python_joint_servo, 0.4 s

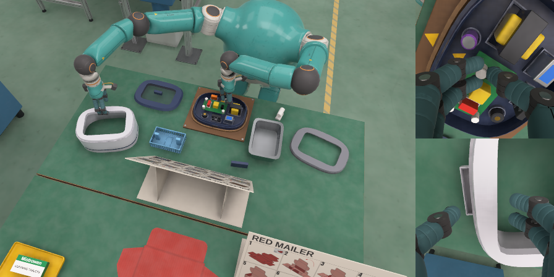R joints 119 75 -86 49 -78 95 151, 619 -479 115, -1 0 -100, 87 49 -1, 51, tips 0 -35 146, 12 34 147, -12 34 147. L joints 139 38 -89 118 -72 73 145, 337 -39 72, -1 0 -100, 78 63 0, 2, tips 0 10 145, 12 -9 146, -12 -9 147. Torso joints 353. Base. Camera 1123 233 1100, -47 -22 -86, -42 91 0
right.servo_j([2.085, 1.315, -1.502, 0.859, -1.356, 1.655, 2.631])
right.gripper.move(0.051)
right.move_thumb(0.000, -0.035, 0.146)
right.move_index(0.012, 0.034, 0.147)
right.move_middle(-0.012, 0.034, 0.147)
left.servo_j([2.434, 0.659, -1.557, 2.064, -1.260, 1.280, 2.537])
left.gripper.move(0.002)
left.move_thumb(0.000, 0.010, 0.145)
left.move_index(0.012, -0.009, 0.146)
left.move_middle(-0.012, -0.009, 0.147)
torso.move(0.353)
base.move(0.000, 0.000, 0.000)

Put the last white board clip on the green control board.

right.servo_j([2.088, 1.316, -1.501, 0.858, -1.357, 1.657, 2.631])
left.servo_j([2.420, 0.658, -1.593, 2.086, -1.302, 1.227, 2.545])
left.gripper.move(0.000)
left.move_thumb(0.000, 0.006, 0.144)
left.move_index(0.012, -0.006, 0.145)
left.move_middle(-0.012, -0.006, 0.146)
torso.move(0.352)
